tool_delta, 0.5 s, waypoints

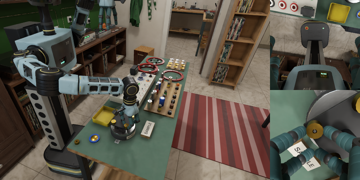R -12 578 560, 0 100 0, -63 0 78, 22, tips 19 -19 131, 19 19 131, -19 7 127, -19 -8 127. L -129 170 852, 0 100 0, -19 0 -98, 112, tips 19 66 131, 19 -66 131, -19 -66 131, -19 66 131. Base. Camera 680, 2 56 83, 100 -3 0

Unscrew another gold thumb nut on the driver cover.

R511482501500500633501t500501500i500499500m500508504r500493504 L500500500500500500500 B500500500
